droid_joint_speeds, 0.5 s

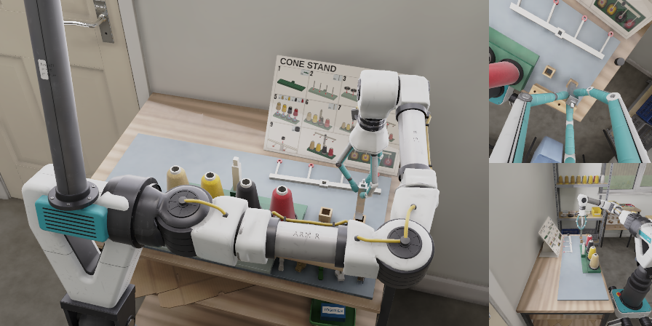R joints 110 93 -81 101 -87 106 -80, 425 -508 136, 0 0 -100, -2 -100 0, 13, tips 0 -11 197, 14 5 198, -13 5 198. Torso joints 198. Base. Camera -555 -522 1103, 70 22 -68, 26 -96 -4

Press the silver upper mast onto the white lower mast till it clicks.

[0.10, -0.30, 0.18, 0.15, 0.19, 0.25, 0.50, 1.00, 0.000, 0.000, 0.000, 0.000, 0.000, 0.000, 0.000, 0.000, 0.000, 0.000, 0.000, 0.000, 0.000]
